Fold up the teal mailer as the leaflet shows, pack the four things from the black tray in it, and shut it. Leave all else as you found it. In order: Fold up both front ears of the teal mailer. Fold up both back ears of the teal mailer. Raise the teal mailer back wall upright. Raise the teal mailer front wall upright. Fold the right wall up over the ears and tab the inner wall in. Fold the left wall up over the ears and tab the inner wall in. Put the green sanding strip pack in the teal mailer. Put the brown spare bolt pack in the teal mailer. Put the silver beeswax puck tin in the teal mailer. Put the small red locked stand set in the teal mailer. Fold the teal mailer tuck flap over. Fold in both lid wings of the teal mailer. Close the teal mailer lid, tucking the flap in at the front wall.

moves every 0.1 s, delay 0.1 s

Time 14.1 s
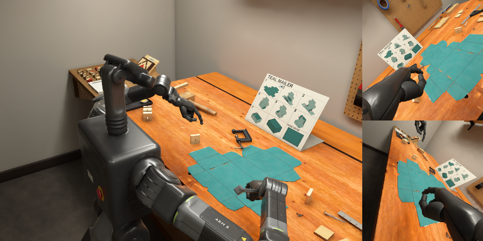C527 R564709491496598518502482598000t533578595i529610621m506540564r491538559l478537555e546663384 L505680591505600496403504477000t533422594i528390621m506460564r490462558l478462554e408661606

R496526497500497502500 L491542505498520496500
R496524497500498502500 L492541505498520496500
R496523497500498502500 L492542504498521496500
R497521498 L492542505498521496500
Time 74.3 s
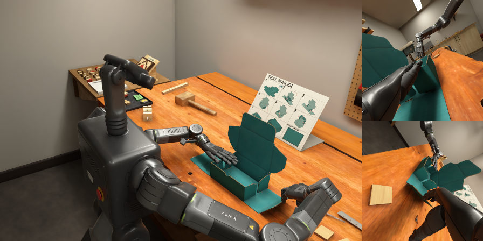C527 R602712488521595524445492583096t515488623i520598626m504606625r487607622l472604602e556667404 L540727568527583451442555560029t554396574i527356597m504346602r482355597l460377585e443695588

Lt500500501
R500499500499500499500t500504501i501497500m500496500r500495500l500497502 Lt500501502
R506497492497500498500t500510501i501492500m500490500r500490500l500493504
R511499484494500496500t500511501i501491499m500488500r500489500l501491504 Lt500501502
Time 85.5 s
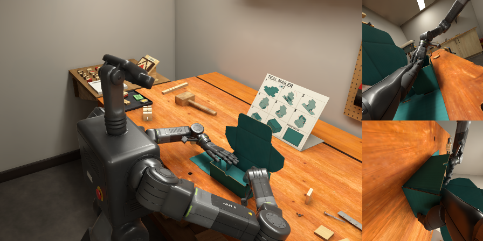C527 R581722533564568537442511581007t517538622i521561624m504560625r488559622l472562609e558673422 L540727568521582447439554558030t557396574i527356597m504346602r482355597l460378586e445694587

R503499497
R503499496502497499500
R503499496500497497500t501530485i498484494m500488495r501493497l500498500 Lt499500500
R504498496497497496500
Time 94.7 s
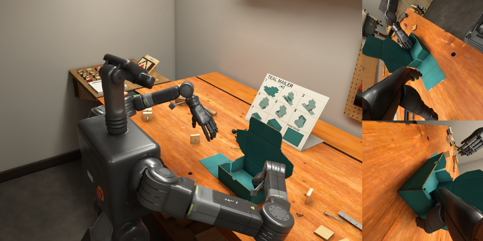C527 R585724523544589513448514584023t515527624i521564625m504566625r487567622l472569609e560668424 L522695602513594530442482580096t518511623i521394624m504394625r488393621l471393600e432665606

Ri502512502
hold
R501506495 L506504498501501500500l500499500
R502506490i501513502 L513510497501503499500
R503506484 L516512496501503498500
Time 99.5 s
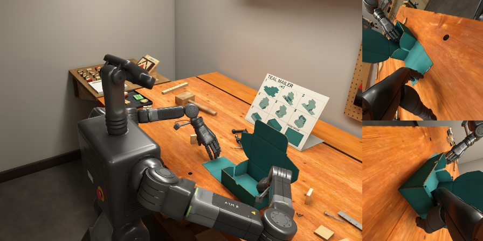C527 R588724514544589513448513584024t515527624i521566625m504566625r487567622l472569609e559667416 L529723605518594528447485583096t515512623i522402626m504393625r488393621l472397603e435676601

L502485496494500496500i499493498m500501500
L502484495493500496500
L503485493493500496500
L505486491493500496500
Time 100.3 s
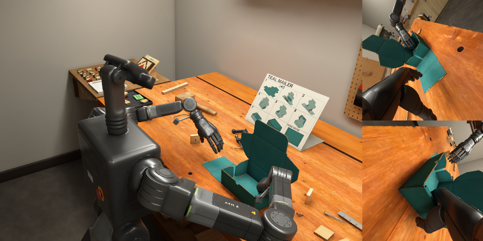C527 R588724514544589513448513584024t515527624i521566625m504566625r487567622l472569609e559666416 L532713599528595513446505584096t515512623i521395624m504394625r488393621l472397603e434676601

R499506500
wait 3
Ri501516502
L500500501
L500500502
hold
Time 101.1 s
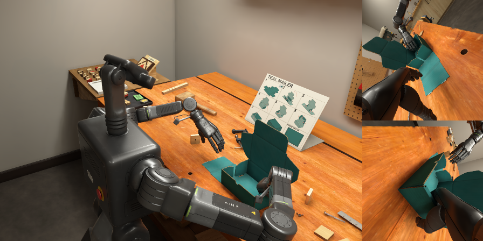C527 R588724514544589513448513584024t515527624i521566626m504566625r487567622l472569609e559666416 L533712598530595511446507584096t515512623i521395624m504394625r488393621l472397603e434676601

hold
hold
L496497509502500501500t500497501i500507501m500503500r500505500l500503502
L491497518505500503500t500492501i500512501m500509500r500510500l500507504
L488507524508500505500t500489501i500514501m500512500r500513500l500510505
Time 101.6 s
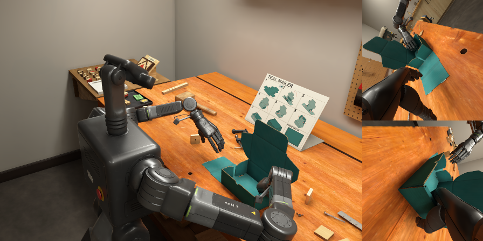C527 R588724514544589513448513584024t515527624i521566626m504566625r487567622l472569609e559666416 L532712600529595512446505584096t515511623i521399625m504395625r488396621l472399604e433675602

L489520523511500506500t500488500i500512500m500512500r500513500l501510504
L498530518512502501500t500488500i500504500m500512500r500511500l501509503
L507531512511504495500t500495500i500504500m500505500r500506500l500503501
L510524504507504490500t500494500i500503500m500505500r500504500l500502501
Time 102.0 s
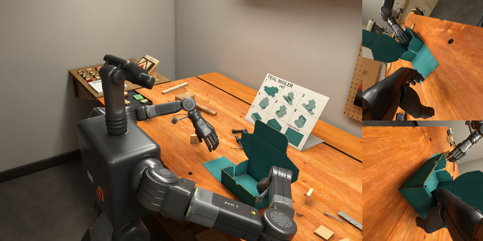C527 R588724514544589513448513584024t515527624i521566626m504566625r487567622l472569609e559666416 L529718608524594523447493584072t515497624i521412626m504409625r488410621l473410609e433675602

Ri501516501 L507514500503502488500t500496500i500502500m500501500
L504505499501501491500t500487500i500505500m500503500
L501501500500500495500t500498500i500501500m500501500l500501500
Lt500502500m500502500
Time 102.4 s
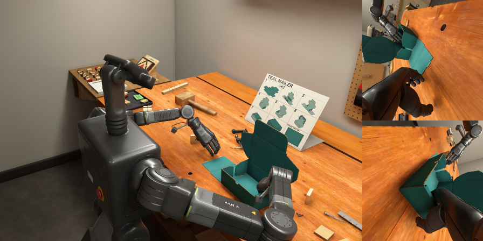C527 R588724514544589513448513584026t515527624i521570626m504566625r487567622l472569609e559666416 L532725609537589528449494586061t515490624i521415626m504413625r488414621l473412609e430680600

Ri502509501 L500500499i500498500m500501500
Ri502507501
Ri502505501 L500498499500500501500t500503500i500498500m500498500r500498500l500498500
Ri502504502 L498489503501500505500t500508500i500492500m500493500r500493500l500493498
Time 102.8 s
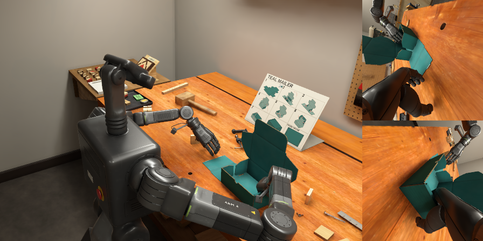C527 R588724514544589513448513584027t515527624i521573626m504566625r487567622l472569609e559667416 L532725609538588528449495586062t515491624i521415626m504415625r488414621l472412609e430680600

Ri502503502 L495478506501499510500t500513500i500487500m500487500r500488500l500490496e509482507
Ri502502501 L493473507501498513500t500516499i500484499m500484500r500485500l500490495
Ri502502501 L493476506501498513500t500514499i500488499m500486500r500486500l500492496
Ri502501500 L496486503501498510500i500493499
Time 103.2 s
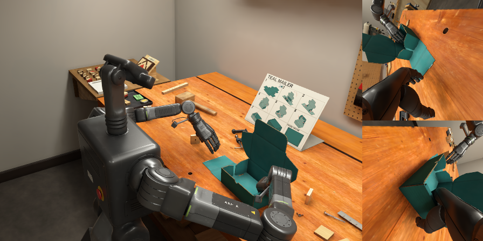C527 R588724515544589514448513584027t515527624i521571626m504566625r487567622l472569609e559667416 L529718611526592529449487585093t515507624i521399625m504400626r488400621l473404606e434673603

Ri502500500 L498497501501499507500i500497499l499494497
Ri502500500 L500508499501499504500l499495497
Ri502499500 L501515497
Ri502498500 L501518495
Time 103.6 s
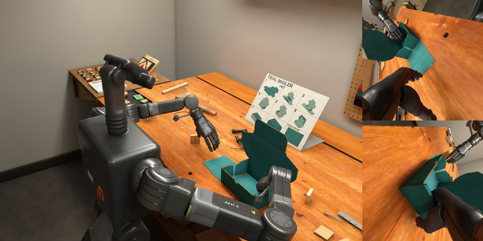C527 R588724515544589514448512584026t515527624i521570626m504566625r487567622l472569609e559667416 L528717612518593531449482584096t515512623i521397625m504394626r488394621l472398603e436673602

L501516495
Ri501497500 L501512497
Ri501497500 L501509498
Ri501496500 L501506498
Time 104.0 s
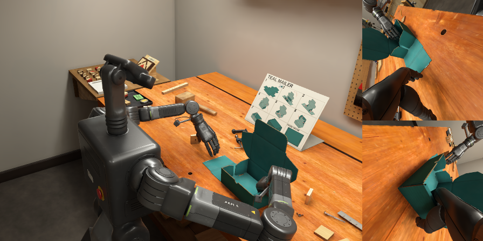C527 R588724515544589514448512584026t515527624i522570626m504566625r487567622l472569609e559667416 L529723611518594531449482584096t515512623i521398625m504394626r488394621l472399604e436675601

Ri501496500 L501503498
Ri501497500 L500503498i500496499
Li501494498
hold
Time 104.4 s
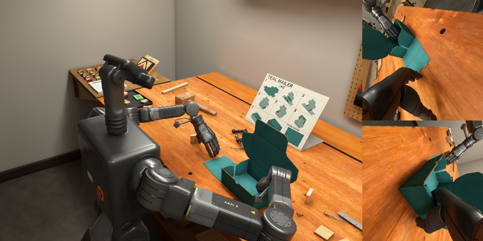C527 R588724514544589513448513584023t515527624i522563625m504566625r487567622l472569609e559667416 L529724610519594530449483584096t515512623i520397625m504394626r488394621l472399604e436676601

Ri501503501 Li501495498
Ri500505501 Li501496499
Ri500506501 Li502496499
Ri500507501
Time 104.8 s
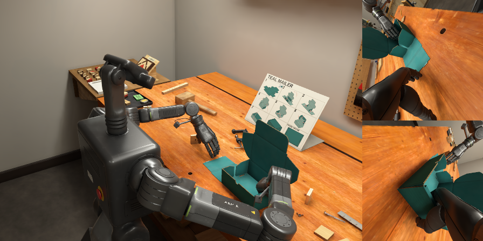C527 R588725514544589513448513584022t515527624i521562624m504566625r487567622l472569609e559667416 L529725610519594530449483584096t515512623i520392623m504394626r488394621l472399604e436676601

Ri501507502 L502501495i502499500
Ri501508502 L504502490
Ri501508502 L505502488i502500500
Ri501509502
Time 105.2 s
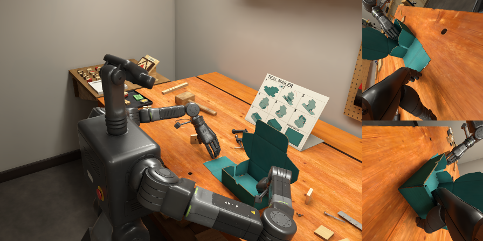C527 R588725514544589513448513584022t515527624i521563624m504566625r487567622l472569609e559667416 L530724608519594530448483584096t515512623i521394624m504394626r488394621l472399604e437676601

Ri501510502 L502501496i502499500
L501499498500500501500
Ri501511502 L500496499498500500500
L500492499497500499500
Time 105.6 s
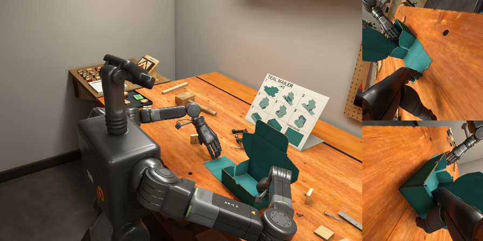C527 R588725514544589513448513584023t515527624i521563624m504566625r487567622l472569609e559667416 L531724607518594529449484584096t515512623i522395624m504394626r488394621l472399604e438676601

Ri501512503 L500488499496500498500
L501486498495501497500i500497499
Ri501512503 L502484496494501496500i500497499
Ri501513502 L503484494493500496500
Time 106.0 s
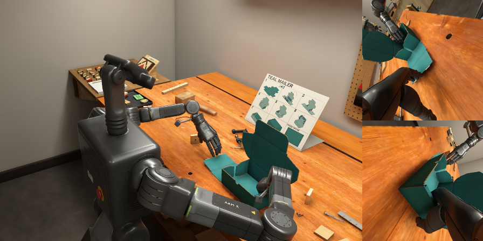C527 R588725514544589513448513584023t515527624i521564625m504566625r487567622l472569609e559667416 L531720607521595524449490585096t515512623i522396625m504394626r488394621l472399604e437676601

L504484491493500496500i500495498
Ri501514502 L505485489492500496500
L506488487493500496500i499492497
Ri501515503 L507490485493500496500i499490496
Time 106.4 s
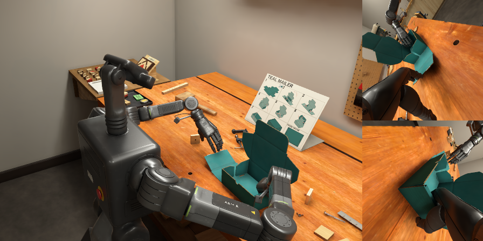C527 R588725514544589513448514584023t515527624i521564625m504566625r487567622l472569609e559667416 L533714604528595515448502585096t515512623i522400626m504394626r488394621l472399604e436676601

Ri501516503 L506493487494500497500i499488495
L504497491i499487495
Ri501516502 Li500496499
Ri501516502 Li500501501
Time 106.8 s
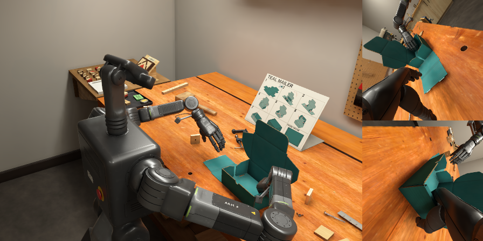C527 R588724514544589513448513584024t515527624i521565625m504566625r487567622l472569609e559666416 L535712600530595510448508585096t515512623i521390622m504394626r488394621l472398604e437677601

L500500501
Ri501516502 Li500503501
hold
L498498505501500501500t500490502i500504501m500505500r500506500l500506503
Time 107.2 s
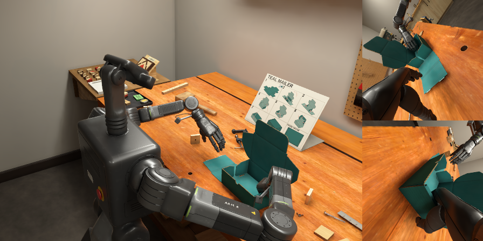C527 R588724514544589513448513584024t515527624i521565625m504566625r487567622l472569609e559666416 L534712600530595510448508585096t515512623i521396625m504394626r488394621l472398604e437677601

Ri501517502 L493496514504500502500t500484502i500509501m500511500r500512500l500510505
L489501522507500504500t500485501i501510500m500511500r500512500l500511505
L487513525510500505500t500489500m500511500r500512500l500505502
L493525521512501503500t500498500m500511500r500505500l500504501e498498501
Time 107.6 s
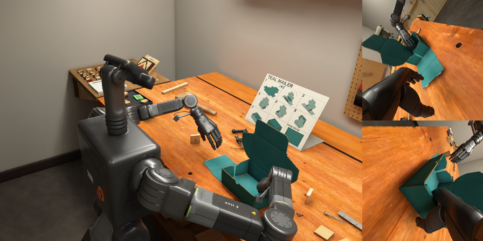C527 R588724514544589513448513584024t515527624i521566625m504566625r487567622l472569609e559666416 L531713606527595515448501586076t515497625i521408627m504405626r488406621l472409609e436675601

L504531515512503498500t500496500i500505499m500504500r500505500e501504498
L511528507509504493500i500504500m500505500r500504500l500502500
L510520501504503488500i500504500
Ri502516502 L505510499501502488500i500501500m500502500
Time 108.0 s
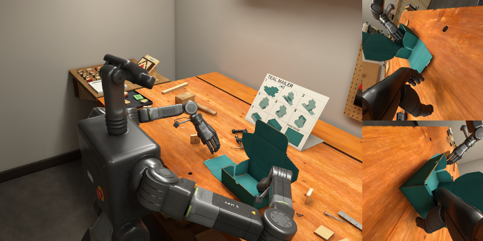C527 R588724514544589513448513584024t515527624i521567625m504566625r487567622l472569609e559666416 L533723611530591527451490587065t515493625i521412626m504413626r488413621l473415610e436676601

Lt500489499i500506500m500504499
L500500500t500499500i500501500m500501500
Lt500491500i500505500m500503500
Ri502515502 Lt500505500i500499500m500499500l499496499
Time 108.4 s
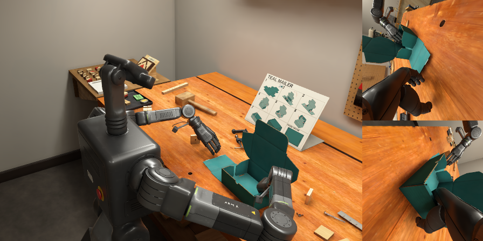C527 R588724514544589513448513584024t515527624i521567625m504566625r487567622l472569609e559666416 L534725611539588527451494587057t515487624i521416626m504416625r488414621l473416611e433679600

Li500499500m500499500
hold
L500498500t500503500l499497499
L497489500500499505500t500507500i500494500m500494500r500495500l500494498
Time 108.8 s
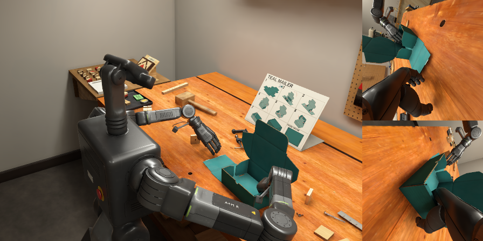C527 R588724514544589513448513584024t515527624i521567625m504566625r487567622l472569609e559666416 L534725611539588527451494587061t515491624i521415626m504415625r488414621l473413610e433679600

L492479500501497510500t500512500i500488500m500488500r500489500l500489496
L490474501502496513500t500516500i500484500m500484500r500485500l499486494
L490477500502496513500t500516498i500485498m500484499r500485500l500491496
L493486500501497510500t500510498l500493496
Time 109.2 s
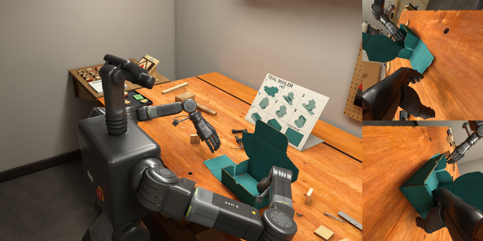C527 R588724514544589513448513584024t515527624i521567625m504566625r487567622l472569609e559666416 L531718611526592529449487585090t515505625i521400626m504401626r488401622l472403606e434675602

L495496498501498507500m500495500r500495500l499494497
L498508497
Ri501514502 L500515496500500502500l499496498
L501519496
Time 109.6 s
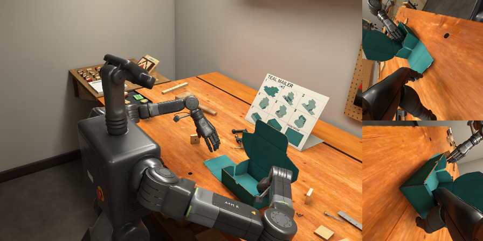C527 R588724514544589513448513584024t515527624i521567625m504566625r487567622l472569609e559666416 L529718610518594531449482584096t515512623i521399626m504394625r488393622l472396603e436673602

L502517497
L501513498
L500510499
L500506499
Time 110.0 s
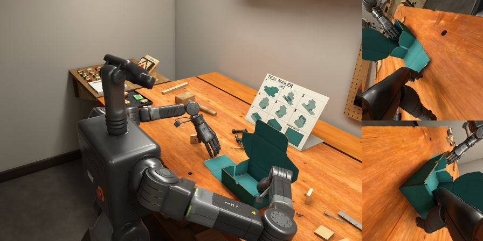C527 R588724514544589513448513584024t515527624i521567625m504566625r487567622l472569609e559666416 L529723609517594530449482584096t515512623i521399626m504394625r488393622l472395602e437675601

L501504499
Li500495498
L500503500i500494498
Li500493497
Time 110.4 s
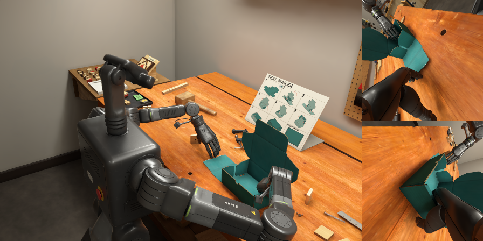C527 R588724514544589513448513584024t515527624i521567625m504566625r487567622l472569609e559666416 L529724609518594530449483584096t515512623i521399626m504394625r488393622l472395602e437676601

Li501492497
hold
Li501493497
Li502493497
Ri502513502 L502502496
L505502490
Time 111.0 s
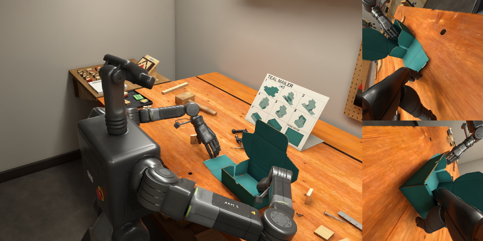C527 R588724514544589513448513584024t515527624i521567625m504566625r487567622l472569609e559666416 L529724609518594530449483584096t515512623i520395624m504394625r488393622l472395602e437676601

L506502488
hold
L502501495
L502499496500501500500i502492497m500495499r499496499
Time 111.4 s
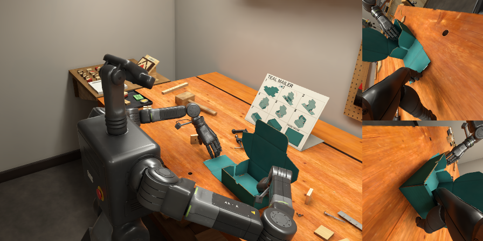C527 R588724514544589513448514584024t515527624i521566625m504566625r487567622l472569609e559666416 L530724607518594530448483584096t515512623i521396625m504397626r488396622l472395602e437676601

L502496496498501499500
L502492496497501498500m500494498r499496499
L502488495496500498500m500493498r500500499
Ri501515502 L502485494495500497500i501491496r500501500
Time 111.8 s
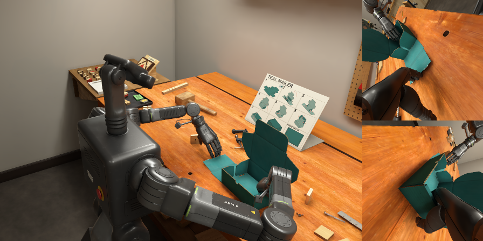C527 R588724514544589513448514584024t515527624i521566625m504566625r487567622l472569609e559666416 L531723607519594528448485584096t515512623i522396625m504396626r487392622l472395602e437676601

L503484492493500496500m500493499
L504484490492501496500i501491496
L505485488492501496500
L506486487492501496500m500493499
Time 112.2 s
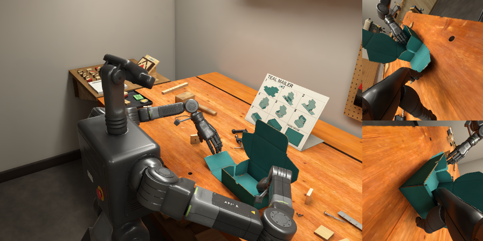C527 R588724514544589513448514584024t515527624i521566625m504566625r487567622l472569609e559666416 L531718606524595522447494585096t515512623i522395624m504395625r487393622l472395602e436676601

L507488485493501496500i500492496
L507490484493501497500e502500500
L506494487495500498500
Ri502515502 L504497492497500499500m501496500
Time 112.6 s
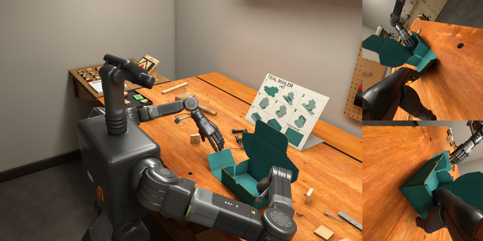C527 R588724514544589513448513584024t515527624i521566625m504566625r487567622l472569609e559667416 L534713601529595511448506585096t515512623i521392623m503392625r487393622l472395602e436676601

Li500495498
Li500496498m501498500
L500501499i500497498m501499500
Li500499499m501500500
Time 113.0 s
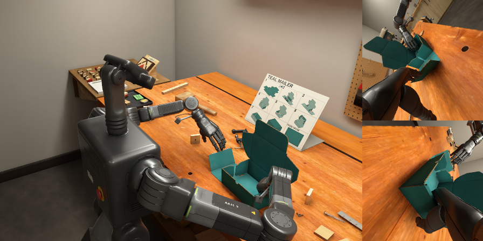C527 R588724514544589513448513584024t515527624i521566625m504566625r487567622l472569609e559667416 L535712600530595510448508585096t515512623i521390622m504390625r487393622l472395602e436676601

Lt500494501i500506501m501503500r500502500l500501501
L497497506502500501500t500487502i500516503m500510500r500507500l501505503
L492495516505500503500t500483501i500521503m500513500r500512500l501508504
L488503523509500504500t500486501i500518502m500512500r500512500l500508504
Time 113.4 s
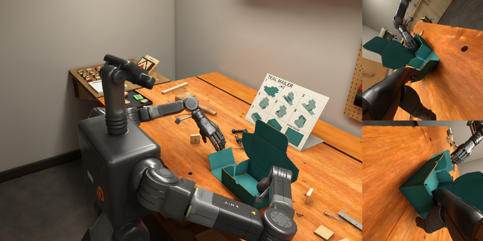C527 R588724514544589513448513584024t515527624i521566625m504566625r487567622l472569609e559667416 L534712601529595511448506585089t515504624i521400624m504399625r487398622l472398604e436675601

L488516524511500506500t500495500i500508501m500512500r500512500l500508504
L496528519512502502500t500496500i500504500m500510500r500505500l500507503
L507532513511504497500t500492500i500505500m500501500r500506500l500507502
L511526505508504491500t500500499i500501500m500501500r500501500l500502501
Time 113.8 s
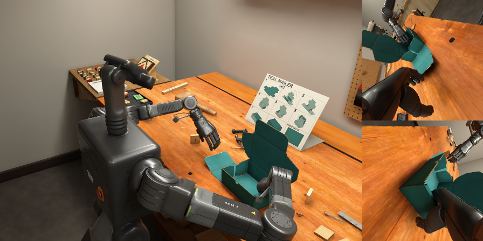C527 R588724514544589513448513584024t515527624i521566625m504566625r487567622l472569609e559667416 L530717609524594522448493585067t515494625i521413625m504411625r487410622l472408608e435675602

L508516500503503487500t500497500i500503500m500502500r500503500l500502500
L503506499501501489500t500502500i500499500
hold
L501499500
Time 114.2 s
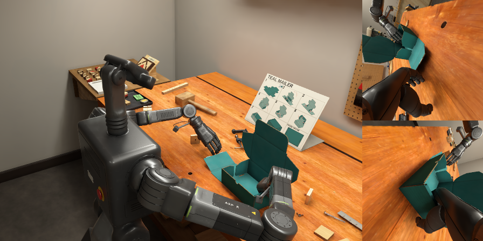C527 R588724514544589513448513584024t515527624i521567625m504566625r487567622l472569609e559667416 L534725610537589527451494587061t515491624i521416625m504414625r487413622l472412609e433680600

hold
hold
hold
L505497491498500499500
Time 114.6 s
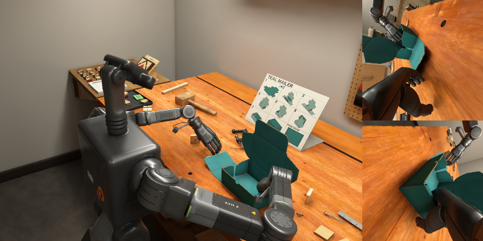C527 R588724514544589513448513584024t515527624i521566625m504566625r487567622l472569609e559667416 L534725610538588528451494587062t515491624i521415625m504414625r487414622l472412609e433680600

L509495484496500498500
Ri501515502 L512495483
L511496486498501499500
Ri501514502 L511490486496501498500m500493501
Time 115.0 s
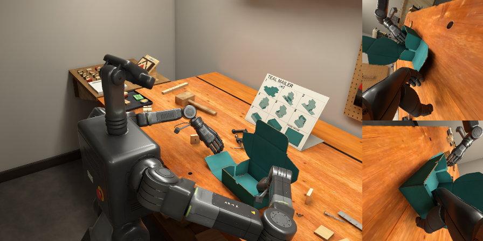C527 R588724514544589513448513584025t515527624i521568626m504566625r487567622l472569609e559667416 L537723606540588525450498587058t515492624i521415625m504422625r487414622l472412609e435681599

L509482485492501496500m500490501
Ri502512502 L509475484489500495500m500489501
L508474485488500494500m500490500e501498500
Ri502510501 L508476485488500494500m500493500
